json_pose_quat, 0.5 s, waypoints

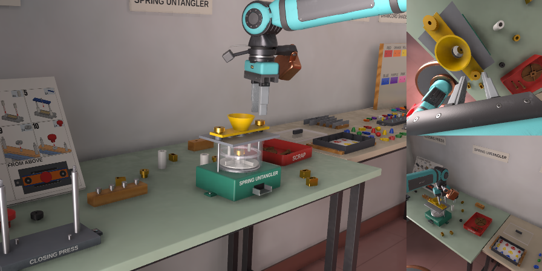R 542 62 196, 0 0 -100, 89 -45 0, 34. Camera -207 982 396, 70 -68 -23, -69 -72 2
{"arm": {"position": [0.542, 0.062, 0.196], "rotation": [0.001, -0.853, -0.522, 0.000], "gripper": 0.034}}

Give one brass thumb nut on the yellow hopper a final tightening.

{"arm": {"position": [0.545, 0.120, 0.211], "rotation": [0.000, -0.474, -0.880, 0.002]}}
